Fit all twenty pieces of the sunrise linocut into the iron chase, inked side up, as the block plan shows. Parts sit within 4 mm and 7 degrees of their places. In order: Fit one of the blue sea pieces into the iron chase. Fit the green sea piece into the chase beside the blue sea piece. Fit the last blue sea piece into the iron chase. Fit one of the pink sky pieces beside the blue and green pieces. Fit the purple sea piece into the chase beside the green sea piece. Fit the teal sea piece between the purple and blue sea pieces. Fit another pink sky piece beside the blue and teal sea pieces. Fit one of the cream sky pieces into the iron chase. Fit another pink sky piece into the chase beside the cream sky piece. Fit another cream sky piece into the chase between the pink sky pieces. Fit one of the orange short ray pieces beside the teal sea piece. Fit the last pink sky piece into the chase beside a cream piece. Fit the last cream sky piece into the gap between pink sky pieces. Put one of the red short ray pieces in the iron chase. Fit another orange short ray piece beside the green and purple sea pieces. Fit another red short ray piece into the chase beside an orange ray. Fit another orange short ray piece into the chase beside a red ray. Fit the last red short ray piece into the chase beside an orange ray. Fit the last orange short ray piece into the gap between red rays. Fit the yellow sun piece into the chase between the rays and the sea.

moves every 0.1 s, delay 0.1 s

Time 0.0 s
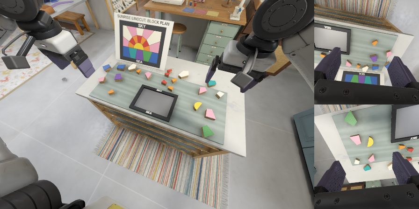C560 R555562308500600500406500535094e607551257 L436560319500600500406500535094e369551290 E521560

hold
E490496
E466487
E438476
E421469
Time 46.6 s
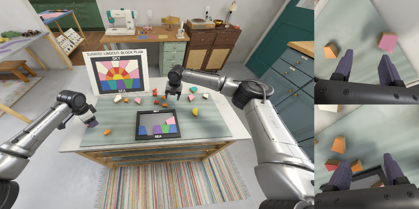C551 R528629368500600500597500476064e593577320 L410630322500600500430500572052e397582241 E471551

R541500530500514500500e513497495 L480504510500494500500
R541500530501513500500e508498497 L488504507500495501500e507498507
R540501529501513500500 L493503505500497501500
R540502529500514500500 L496501502
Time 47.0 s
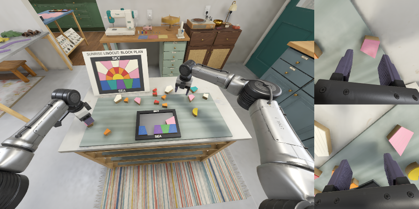C551 R545629380500600500590500457064e597576318 L402631326500600500425500566052e401582244 E471551

R539504529500514499500 L499502501500499500500
R536505527500514499500
R532506524500513500500 L500500500
R525505519501513500500
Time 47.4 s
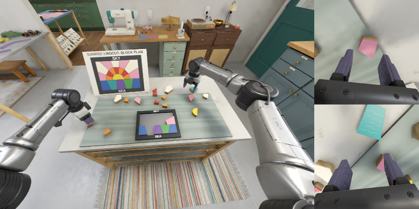C551 R561631392500600499580500439064e597578318 L402632327500600500424500565052e402581245 E471551

R518505514501513499500
R512505509500511499500
R507505506500508500500
R503503503501505500500
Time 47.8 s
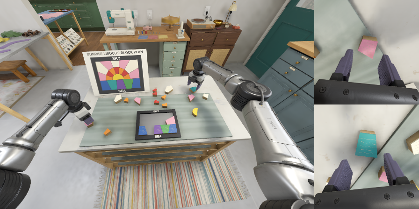C551 R569633397500600500568500427064e593579320 L401632327500600500424500565052e402582245 E471551

hold
hold
hold
R499503500
R498508500499500500500
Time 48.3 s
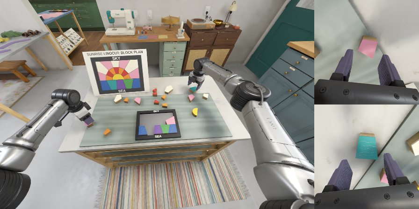C551 R569634398500600501566500425064e592580320 L401632327500600500424500565052e402581245 E471551

R498512499
R499512499
R501511500
R501510500
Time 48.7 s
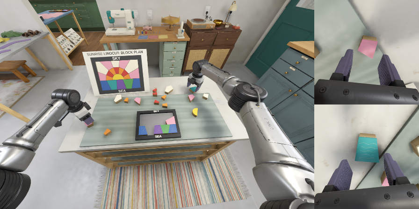C551 R569638398500600500566500425064e591582320 L401632327500600500424500565052e402581245 E471551

R500507500
R499504500
hold
R500501500
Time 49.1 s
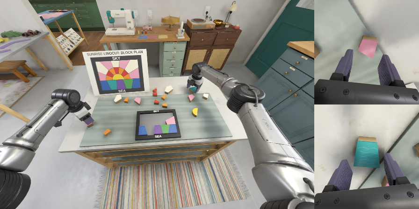C551 R569641398500600500566500425064e591583320 L401632327500600500424500565052e402581245 E471551

R500500500500500500480
R500500500
hold
hold
hold
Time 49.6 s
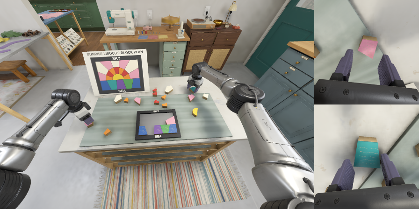C551 R569641398500600500566500425050e590584320 L401632327500600500424500565052e402581245 E471551

hold
R500499500500500500494
R500495500e501493500
R500489500
R501482501
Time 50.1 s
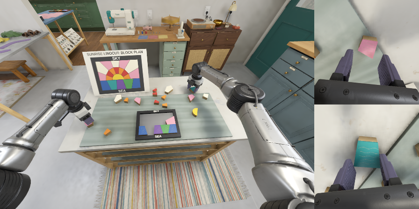C551 R569641398500600500566500425049e591583320 L401632327500600500424500565052e402581245 E471551

R501480500
R500483500
R500490500
R499495500
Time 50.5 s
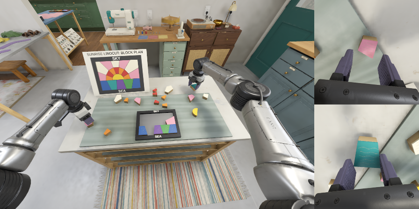C551 R569633398500600500566500425049e592579320 L401632327500600500424500565052e402582245 E471551

hold
hold
hold
R496492496500505500500
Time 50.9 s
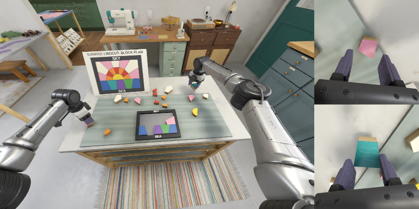C551 R569632398500600500566500425049e592578320 L401632327500600500424500565052e402582245 E471551

R492484491500510500500
R487483486500514500500
R482488481500517500500
R475492475500518500500
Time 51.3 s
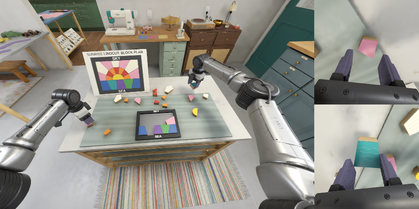C551 R564627393500600500553500415049e596576319 L401632327500600500424500565052e402582245 E471551

R472496471499518500500
R470498469499518501500e511495496
R470500469499519501500
R470500469500519500500
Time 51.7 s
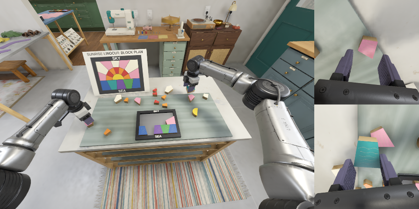C551 R552625381500600500528500404049e602574316 L401632327500600500424500565052e402582245 E471551

R470500470500519500500
R470500470499518500500
R470500470499518500500
R470500469499519500500
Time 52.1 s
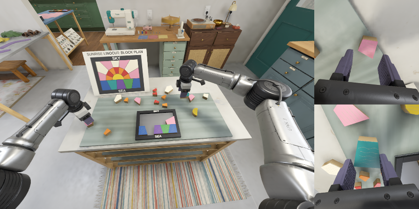C551 R540625368500600500501500400049e603574316 L401632327500600500424500565052e402581245 E471551

R470500469500519501500e494498503
R471500470500518501500e492498503
R471500470499518500500e488498505
R470500470499519500500
